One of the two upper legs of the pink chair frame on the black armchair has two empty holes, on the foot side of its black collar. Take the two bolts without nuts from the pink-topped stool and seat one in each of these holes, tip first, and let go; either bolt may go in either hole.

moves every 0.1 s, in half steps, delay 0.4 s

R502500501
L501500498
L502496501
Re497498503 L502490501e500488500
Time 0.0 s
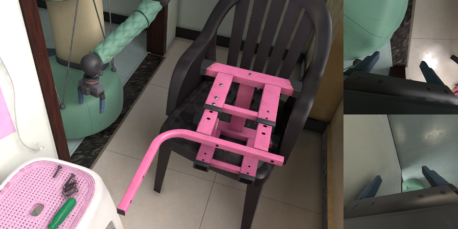C542 R325601398500600500405500532110e262596493 L420764546493599485586498448110e493671651

R502500501e495494505 L502484501e498482499
Re495492505 L502480501e498478499
Re495494505 L500476502e498476499
Re493488506 L500470500e498472499
Re494486508 L500468500e496470499
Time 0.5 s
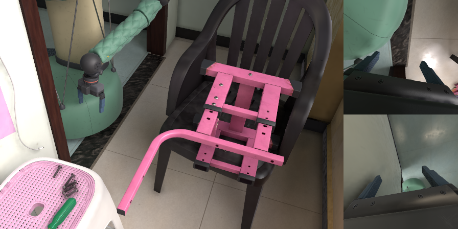C542 R325601397500600500405500532110e262595493 L420761545493599485586498448110e493669651

Re494486508 L500464500e496468499
Re496486507 L500462500e496464499
Re496486507 L500460500e498462499
Re494484508 L500460500e498462499
Re494484510 L500458500e498462499
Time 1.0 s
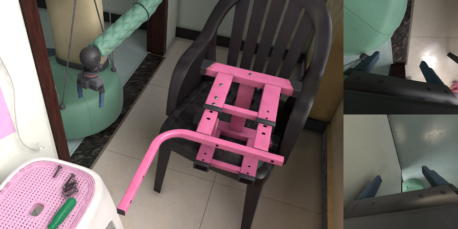C542 R325601398500600500405500532110e261591495 L420753546493599485586498448110e494660651

Re496482509 L500458500e498462499
Re496482509 L502460500e498462499
Re496482509 L502460500e496462499
Re496482509 L500462502e496462499
Re496482509 L500466502e496466499
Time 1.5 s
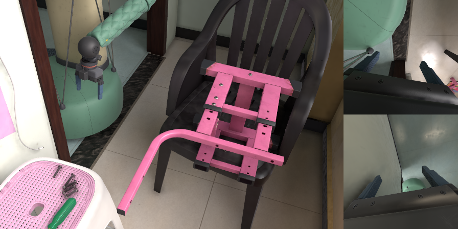C542 R325601397500600500405500532110e261586497 L420741545493599485586498448110e494649651

Re497484507 L500470500e496470499
Re497488507 L502476500e496476499
R502498501e497490505 L502478500e498480499
Re499492504 L500480502e498484499
L500486502e498490499
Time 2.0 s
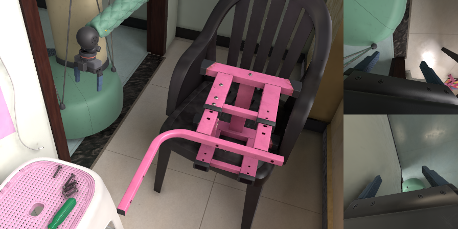C542 R325601398500600500405500532110e260581498 L420731545493599485586498448110e493638651

L502492500e498496499
L502498500
hold
hold
L508496482501500504460
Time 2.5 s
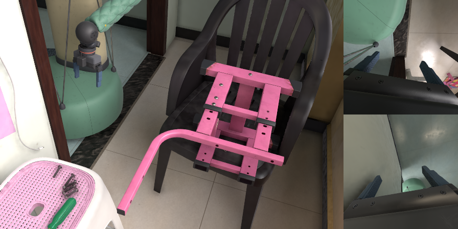C542 R325601398500600500405500532110e260579499 L420726545493599485586498448110e494634651

L517492459499498506460
L527490432498496509460
L531486415496496511500
L533482404495496512500
L532480400493494512500
L531478396492492510500
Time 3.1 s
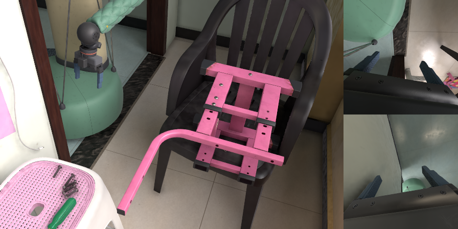C542 R325601398500600500405500532110e260579499 L422725539490598484586500449110e497636645

L527476397492492508460
L524474394491494506460
L519476399491494506463
L518474395489492505500e490532439
L514470394489492505500e485534436
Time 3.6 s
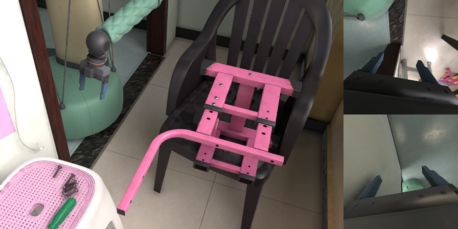C542 R325601398500600500405500532110e260579499 L430720512482596478589506454068e504641628

L511470397488494503500e484532434
L508468395488494503500
L506466396488492503500
L505466398488492501500
L500464395488494501500
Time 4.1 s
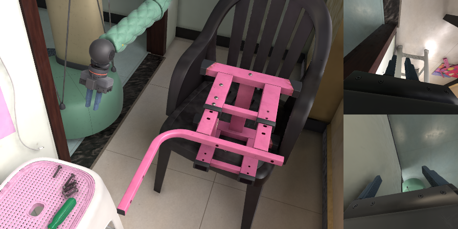C542 R325601398500600500405500532110e260579499 L435712483479592468591507459023e502649611

L498464394488494501500
L495462399486494501500
L491462401486494501500
L488458398488492501500e457526422
L486458398488492501500
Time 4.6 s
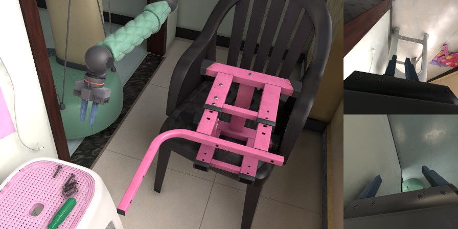C542 R325601398500600500405500532110e260579499 L436703454480588457593504464023e498656590

L483456403488494501500
L481456404488494503500
L482460416490496502500
L483464430494498501500
L488472449
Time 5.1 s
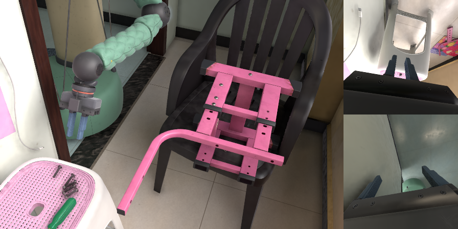C542 R325601397500600500405500532110e260579499 L433692426482582446595501470023e488662569

L490480467
L496490484
hold
hold
hold
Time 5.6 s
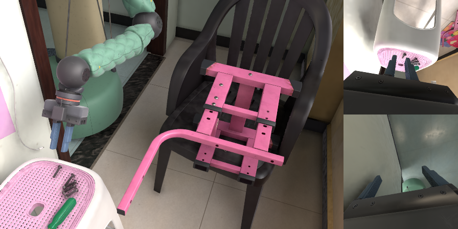C542 R325601397500600500405500532110e260579499 L428683406483579441596501473023e483662553

hold
hold
L502500501
hold
L502500501
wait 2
L505508486
L510518473498500500500
L510526473
L508528482500498500500
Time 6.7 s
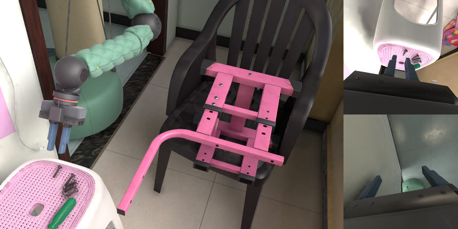C542 R325601398500600500405500532110e260579499 L428682405483579441596501473023e483662553

L505526486
L503524493
L504520499
L502514501
hold
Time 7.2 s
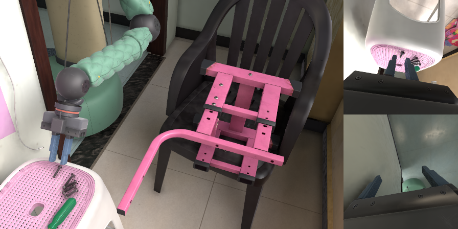C542 R325601398500600500405500532110e260579499 L430688399483579441596500473023e481662549

hold
L502500500500500500477
hold
hold
hold
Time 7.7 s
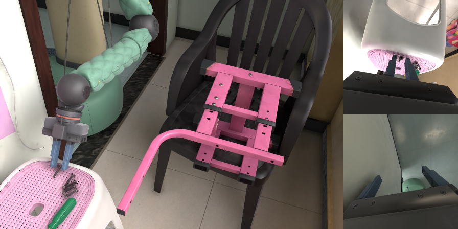C542 R325601398500600500405500532110e260579499 L430691399483579441596500473023e481662550

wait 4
L503480503501504496500
L506454507502508491500
L517432510505514486500
L527420512509518479500e551466455
L538414514512522474500e560456449
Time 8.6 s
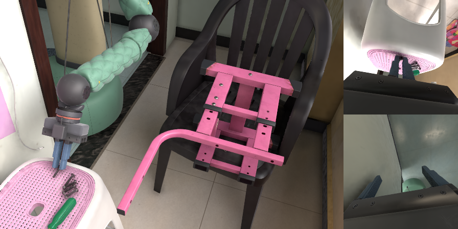C542 R325601398500600500405500532110e260579499 L430691399484579441596500473011e482662549

L548414513512524474500
L561418514512524474500
L567428515512524474500
L575432515512524473500
L579438514512524473500
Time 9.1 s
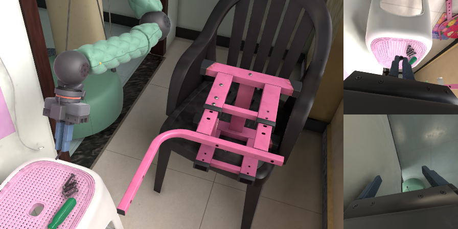C542 R325601398500600500405500532110e260579499 L437671402490585449589485457011e498651539

L583446513512524474500
L588452514512524474500
L592454515512524473500
L592460515512524473500e564422491
L596464514512524473500e561422496
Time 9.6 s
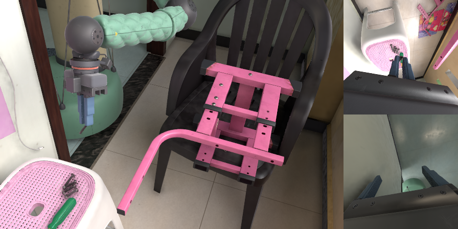C542 R325601398500600500405500532110e260579499 L456652406502592460571470436011e520632532

L596468514512524473500e558420501
L598470514512524473500
L600476515512524473500
L602480515512524473500
L600484515512522474500
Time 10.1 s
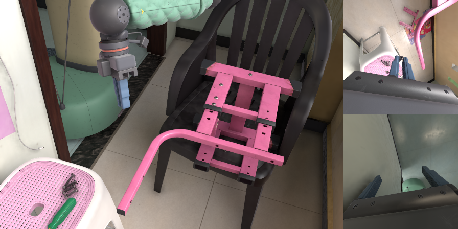C542 R325601398500600500405500532110e260579499 L481640409518593468545463419011e539609533

L602488515512522473500e537428518
L604490515510524473500e532436523
L604494515510524473500e527448527
L603496517512524473500e519466526
L605502516512524473500e515474529
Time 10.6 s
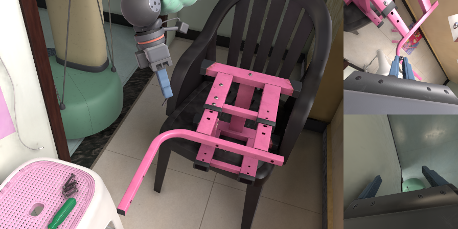C542 R325601398500600500405500532110e260579499 L508634413535590473516466407011e553586539

L600506515510522473500e513478528
L604510515510524473500e511484530
L604516515512524473500e511486530
L600522515512524473500
L596528514510522473500
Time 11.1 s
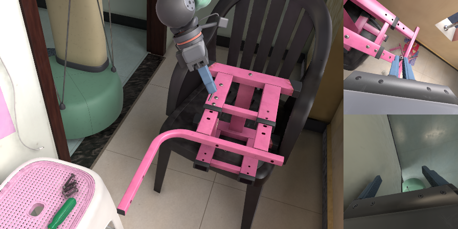C542 R325601398500600500405500532110e260579499 L536633417550582472486476404011e559578549

L585534513507518478500
L570538510505514485500
L545538508502508491500
L524534505
L511520502
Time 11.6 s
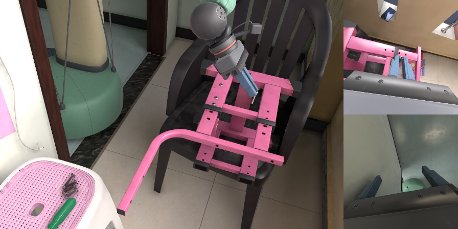C542 R325601398500600500405500532110e260579499 L560638421562572468463491408011e561577558

L504506501
hold
hold
hold
hold
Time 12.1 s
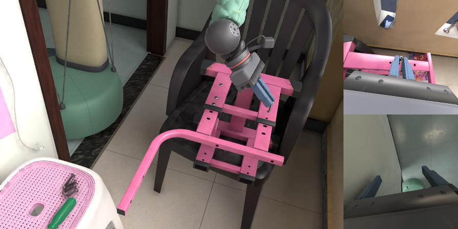C542 R325601398500600500405500532110e260579499 L572646422565568466456497410011e561577560

hold
L500502500
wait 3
L500508498502500500500
L499514496504500499500
L500518498
L500520500500500502500
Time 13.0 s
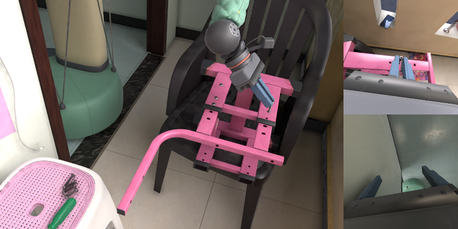C542 R325601398500600500405500532110e260579499 L571646422565568466456497410011e561577560

L502518500
L502512500
L500510502
L500510502
L502508501
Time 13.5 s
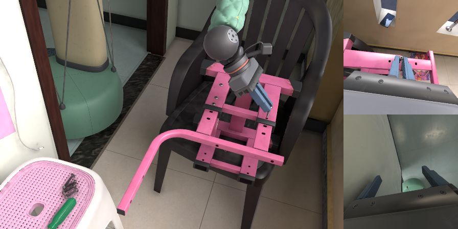C542 R325601398500600500405500532110e260579499 L571651421565568467456498410011e561576557

hold
hold
hold
hold
hold
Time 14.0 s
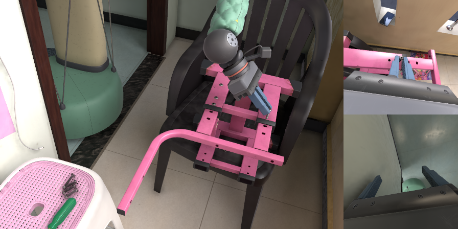C542 R325601398500600500405500532110e260579499 L571652421565568467456498410011e561576557

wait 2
L502508501
L502512501
L502516501
L500516502
L502512501
L502506500500500500510
L500504502500500500509
hold
L502502501
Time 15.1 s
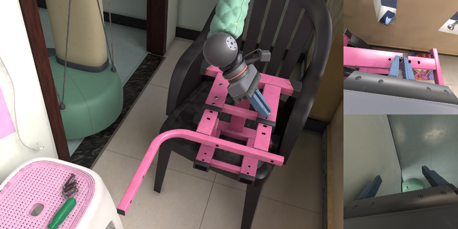C542 R325601398500600500405500532110e260579499 L571655421565568467456498410011e560577556

hold
hold
L496482501499498502503
L487462499497496505500
L470448497495488514500e501494494
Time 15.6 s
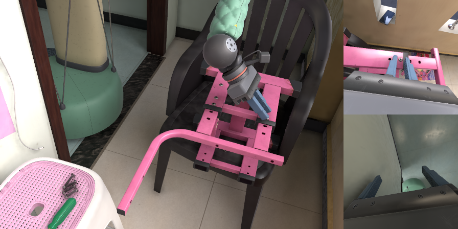C542 R325601398500600500405500532110e260579499 L571656421565568467456498410020e560577556

L455442492493482522500
L438444488491480525500
L425454487490478527500
L417462487490476527500
L412472486490478527500
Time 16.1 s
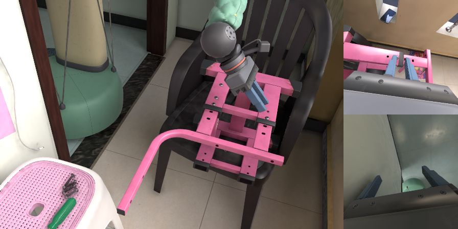C542 R325601398500600500405500532110e260579499 L564645420561573469464491407023e560577557

L410480484490478527500
L410486486490478529500
L410490486490478529500
L408496485490478529500
L410500484490478527500
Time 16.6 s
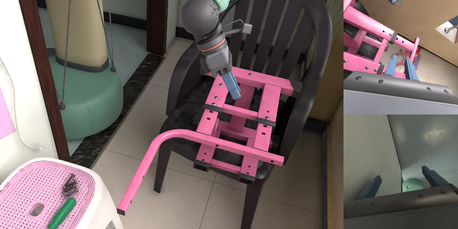C542 R325601398500600500405500532110e260579499 L541635416547584473489475404023e558581549

L408504485490478527500
L408508487490478529500
L408512485490478529500
L412514484490478527500
L410518484490478529500
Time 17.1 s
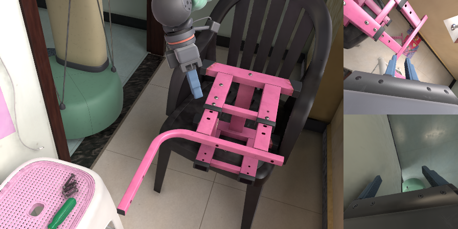C542 R325601398500600500405500532110e260579499 L515634411530591473517467407023e553588540

L412522486490480527500
L410528486490478527500
L414532485490478527500
L416536485488478527500
L420540484488478527500
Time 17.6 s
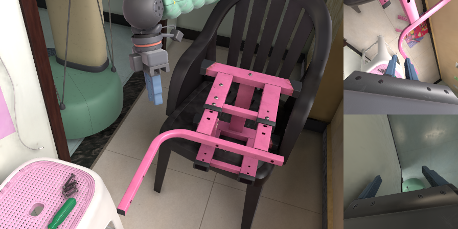C542 R325601398500600500405500532110e260579499 L490638407512594469545467417023e542606534

L423544485490478527500e426584499
L423552485490478529500e419584505
L426556484490478527500e420578511
L435562485490478527500e424572516
L439570486488478527500e421572523
